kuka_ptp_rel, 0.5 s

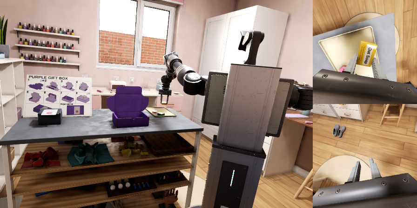R joints 92 14 -131 122 -77 -46 44, 471 -228 750, 54 -19 -82, -33 -94 1, 26. L joints -63 145 11 65 -38 44 138, 570 560 880, 0 0 -100, 23 -97 0, 41. Torso joints 641. Base. Camera -996 120 1238, 93 30 -23, 33 -94 9

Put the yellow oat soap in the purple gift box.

R: PTP_REL {A1 0.10, A2 -0.27, A3 -0.14, A4 0.46, A5 -0.48, A6 -0.10, A7 0.96}
L: PTP_REL {A1 6.34, A2 -3.85, A3 0.02, A4 11.88, A5 -1.84, A6 -7.31, A7 1.21}
L: GRIP(31.9)
